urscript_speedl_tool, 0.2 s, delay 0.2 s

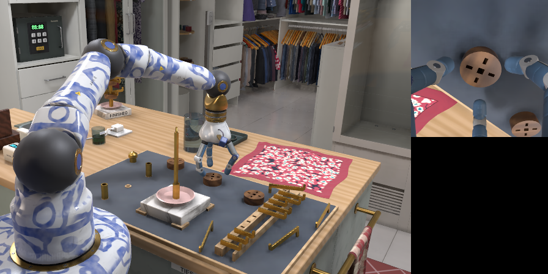R 39 513 1171, 0 100 1, -95 0 30, 65, tips 0 -41 146, 35 20 146, -35 21 146. Base. Camera 572, 1 34 94, 100 -3 0

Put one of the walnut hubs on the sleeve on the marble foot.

speedl(in_tool([0.003, 0.003, 0.066, 0.00, 0.00, 0.00]), a=5)
rq_move(138)
set_thumb([0.000, 0.000, 0.000])
set_index([0.000, 0.000, 0.000])
set_middle([0.000, 0.000, 0.000])
set_base([0.000, 0.000, 0.00])
